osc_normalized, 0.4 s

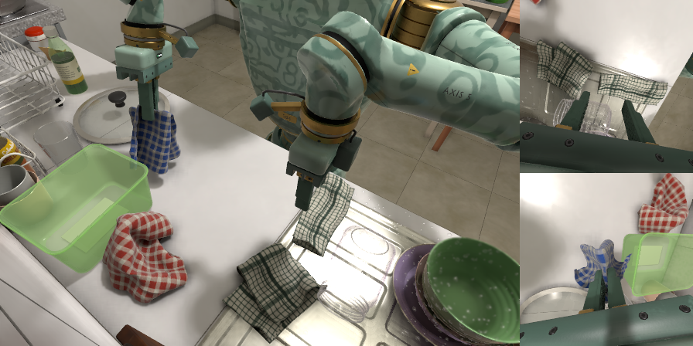R 500 -110 448, 27 7 -96, 88 39 27, 6. L 477 224 442, 1 0 -100, -100 -8 -1, 50. Base. Camera 770 325 810, -55 -37 -75, -58 82 2

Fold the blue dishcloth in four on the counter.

[0.014, -0.228, -0.077, 0.118, -0.208, -0.553, 0.90, 0.000, 0.000, 0.000, 0.000, 0.000, 0.000, 0.09, 0.000, 0.000, 0.000]
